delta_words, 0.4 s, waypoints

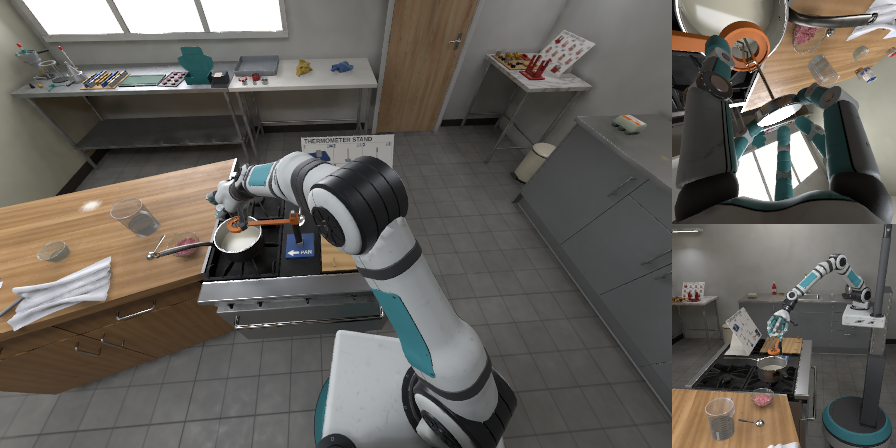R -374 598 551, -64 70 33, -62 -72 32, 77, tips 0 -94 146, 35 -9 149, 14 18 147, -13 18 146, -37 -10 150. Base. Head 8 52. Camera 908, 0 79 61, 100 0 0

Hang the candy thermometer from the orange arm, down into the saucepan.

R right 3 down 62 away 2 tipright 1 close 1i489501497m501500500r499500500l511501497 B500500500 E499500
